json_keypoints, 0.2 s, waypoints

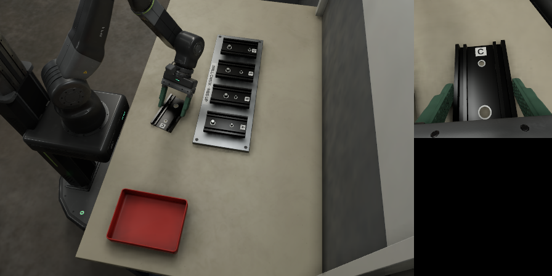R 363 74 19, -19 -65 -74, -96 28 0, 79. Base. Camera 599 -540 929, -9 49 -87, 98 18 0
{"arm": {"points": [385.0, 151.6, 107.4, 410.2, 60.2, 18.7, 314.9, 87.8, 18.7]}, "base": [0.0, 0.0, 0.000]}

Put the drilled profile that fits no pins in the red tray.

{"arm": {"points": [385.0, 151.5, 115.8, 401.1, 62.7, 27.1, 324.2, 84.9, 27.1]}, "base": [-0.1, 0.2, 0.000]}
